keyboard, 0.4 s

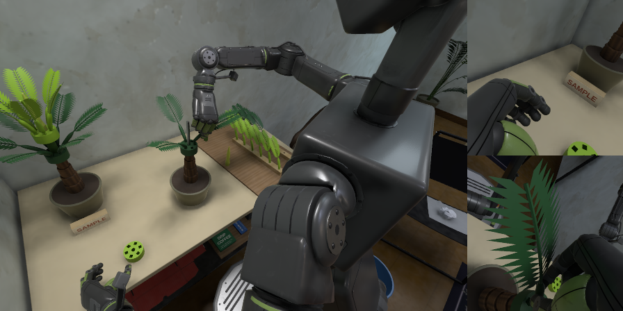R -64 437 597, -28 96 5, 40 16 -90, 1, tips 16 35 124, 16 56 125, 7 45 63, -10 43 56, -22 42 51. L -267 658 252, -4 58 82, 100 0 5, 58, tips 15 -11 124, 21 -83 126, 4 -83 125, -13 -84 122, -28 -85 109. Base. Camera 745, 6 66 75, 100 -9 0

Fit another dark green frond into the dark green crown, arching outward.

R> f10 x1
